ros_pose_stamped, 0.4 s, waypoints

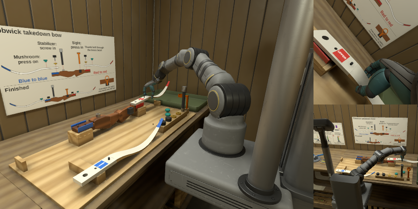R 586 -340 100, 0 -5 -100, 100 2 0, 31, tips 13 17 104, 17 61 105, 3 61 105. Base. Camera -30 577 388, 50 -82 -29, -85 -53 3
pose: {position: {x: 0.5860, y: -0.3398, z: 0.0998}, orientation: {x: 0.698, y: 0.715, z: -0.017, w: 0.019}}
gripper: {position: 0.0308}
thumb: {thumb_x: 0.0129, thumb_y: 0.0173, thumb_z: 0.1043}
index: {index_x: 0.0171, index_y: 0.0605, index_z: 0.1049}
middle: {middle_x: 0.0030, middle_y: 0.0608, middle_z: 0.1049}
base: {forward: 0.0000, left: 0.0000, turn_left: 0.000}

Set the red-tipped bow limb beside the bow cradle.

pose: {position: {x: 0.5858, y: -0.3368, z: 0.0986}, orientation: {x: 0.702, y: 0.712, z: -0.023, w: 0.017}}
gripper: {position: 0.0161}
thumb: {thumb_x: 0.0144, thumb_y: 0.0463, thumb_z: 0.0943}
index: {index_x: 0.0167, index_y: 0.0423, index_z: 0.0994}
middle: {middle_x: 0.0036, middle_y: 0.0516, middle_z: 0.1015}
